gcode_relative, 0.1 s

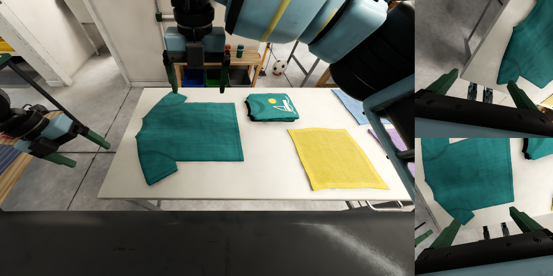R 495 23 1088, 0 0 -100, 0 -100 0, 110. L 382 357 938, -1 -31 -95, 36 -89 28, 110. Base. Head 0 55. Camera 184 0 1304, 57 0 -82, 0 -100 0

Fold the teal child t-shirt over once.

T2 G91 G1 X1.5 Y-15.4 Z-1.3 A0.3 B-0.3 C-1.6 S110.0
